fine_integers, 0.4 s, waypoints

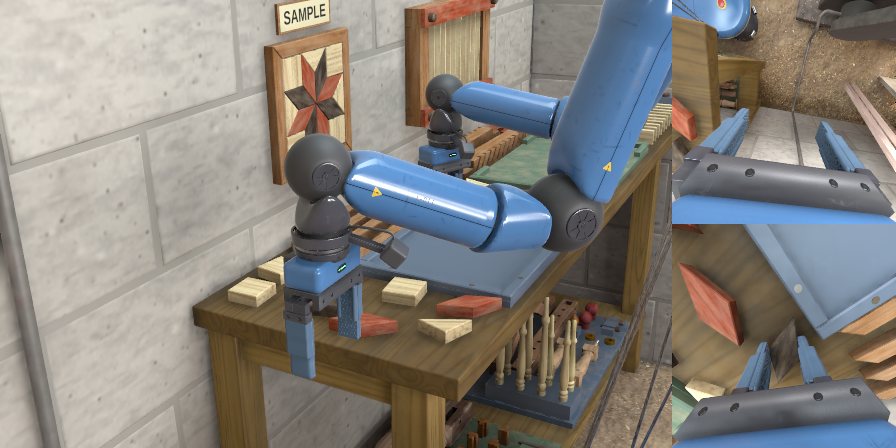R 538 -171 25, 0 0 -100, 45 89 0, 39. L 372 530 96, 0 0 -100, 0 100 0, 94. Base. Camera -103 1246 580, 50 -79 -36, -85 -52 -4
53819,-17129,2519,-7291,-30531,-32,3885,37198,52978,9557,0,-31411,3,9400,0,0,0

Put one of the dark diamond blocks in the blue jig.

53367,-16218,6092,-7271,-30588,5,3500,38345,49146,7849,0,-31413,2,5400,-9,-6,1
